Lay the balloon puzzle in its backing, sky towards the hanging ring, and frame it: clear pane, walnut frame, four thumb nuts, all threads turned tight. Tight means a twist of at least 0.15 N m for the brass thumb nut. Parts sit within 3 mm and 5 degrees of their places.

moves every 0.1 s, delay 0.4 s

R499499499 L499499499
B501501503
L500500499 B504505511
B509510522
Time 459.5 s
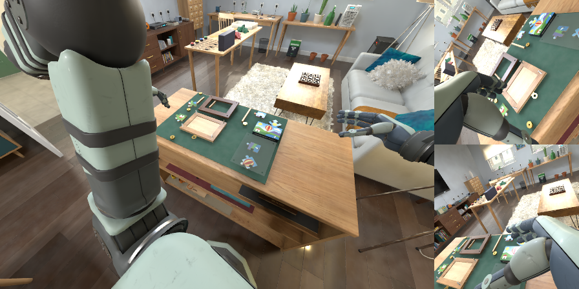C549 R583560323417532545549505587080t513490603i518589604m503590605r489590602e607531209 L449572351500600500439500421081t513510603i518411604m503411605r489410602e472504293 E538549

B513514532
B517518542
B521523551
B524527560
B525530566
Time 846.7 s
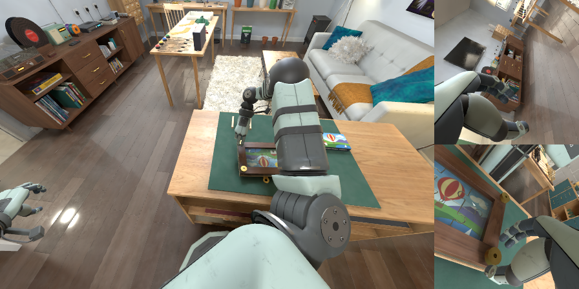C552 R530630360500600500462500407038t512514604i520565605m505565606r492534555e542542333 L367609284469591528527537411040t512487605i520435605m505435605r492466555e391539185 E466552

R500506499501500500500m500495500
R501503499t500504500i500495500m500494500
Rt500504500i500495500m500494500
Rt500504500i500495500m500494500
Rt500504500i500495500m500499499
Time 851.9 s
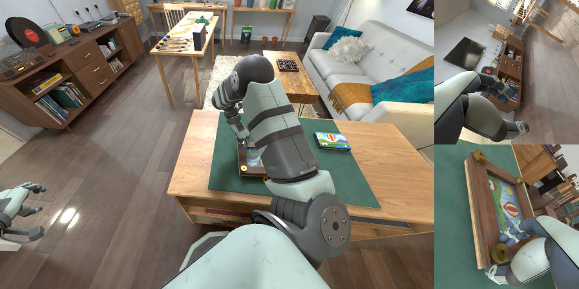C552 R529634360500600500564500423039t513514604i520565605m505566605r492534552e520539328 L367609284469591528527537411040t512487605i520435605m505435605r492466555e391539185 E466552

R500488499500445500500
R500489498500444500500
R501493499500445500500e478480469
R502498500500445500500e484484473
R501500500500445500500
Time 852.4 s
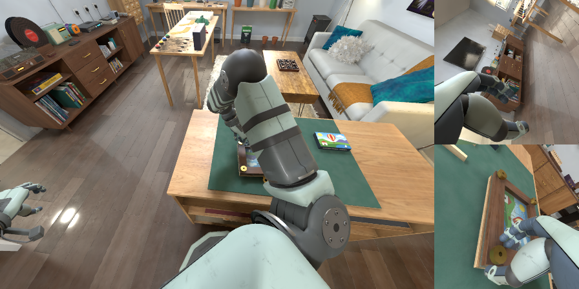C552 R529632360500600500590500457039t513513604i520565605m505565605r492534555e514534322 L367609284469591528527537411040t512487605i520435605m505435605r492466555e391539185 E466552

R501500500500444500500
R501500500500445500500
R501500500500446500500
R502499500500451500500e531489509
R502499501500457500500e530493511
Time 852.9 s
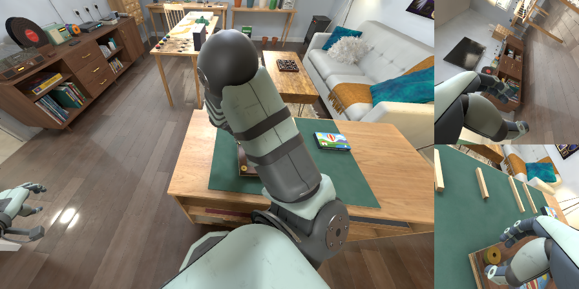C552 R529630360500600500582500557039t513513604i520565605m505565605r492534555e505523308 L367609284469591528528537411040t512487605i520435605m505435605r492466555e391539186 E466552

R501499501500460500500
R501499500500460500500
R502500500500460500500
R502500500500457500500
R501500500500450500500e547512512
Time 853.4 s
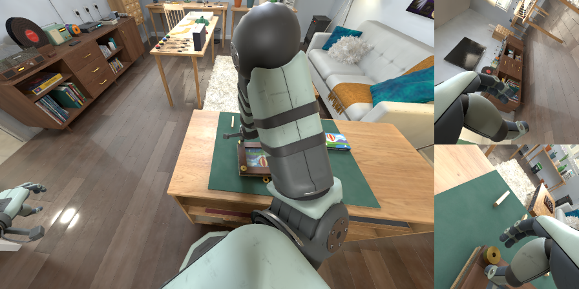C552 R529630360500600500506500600039t513513604i520565605m505565605r492534555e517517309 L367609284469591528527537411040t512487605i520435605m505435605r492466555e391539186 E466552

R500499500500446500500
R500499499500444500500
R500500499500444500500
R501500499500444500500
R501499499500455500500
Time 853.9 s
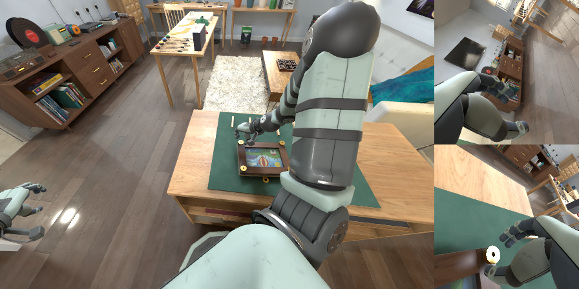C552 R529630360500600500430500571039t513513604i520565605m505565605r492534555e547518317 L367609284469591528527537411040t512487605i520435605m505435605r492466555e390539186 E466552

R501499498499477500500
hold
R500499498500500500500
hold
R500502499
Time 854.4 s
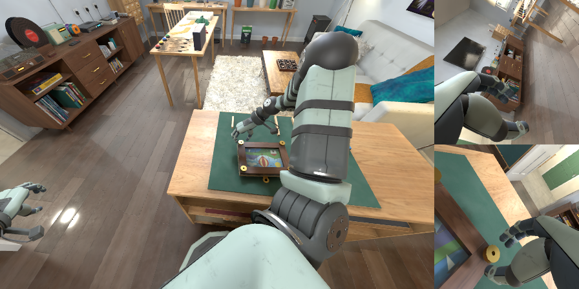C552 R529629360500600501401500487039t513513604i520565605m505565605r492534555e552528325 L367609284469591528527537411040t512487605i520435605m505435605r492466555e391539185 E466552

R500506499
R500509498t500503500i500497500m500497500
R499510498t500505500i500495500m500495500
R499508499m500495500
R500504499t500504500i500496500m500495500
